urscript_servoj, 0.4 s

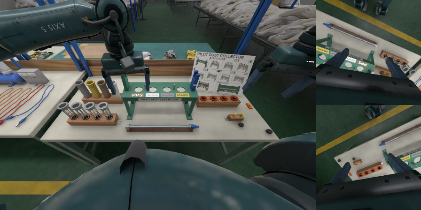R joints 27 105 -7 121 -66 99 -130, 303 -397 397, 2 3 -100, 35 93 4, 110. L joints 105 21 -87 98 -75 96 -102, 415 34 371, 0 0 -100, 0 100 0, 110. Torso joints 429. Base. Head -10 48. Camera 107 -13 615, 66 -11 -75, -17 -99 0
servoj([0.4746, 1.8268, -0.1179, 2.1127, -1.1582, 1.7233, -2.2722]) # right
rq_move(0) # right
servoj([1.8247, 0.3672, -1.5113, 1.7149, -1.3129, 1.6831, -1.7723]) # left
rq_move(0) # left
set_torso([0.429])
set_base([0.000, 0.000, 0.0000])
set_head([-0.1669, 0.8422])

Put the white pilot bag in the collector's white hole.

servoj([0.7561, 1.7815, -0.4227, 2.1019, -1.2061, 1.7322, -2.0530]) # right
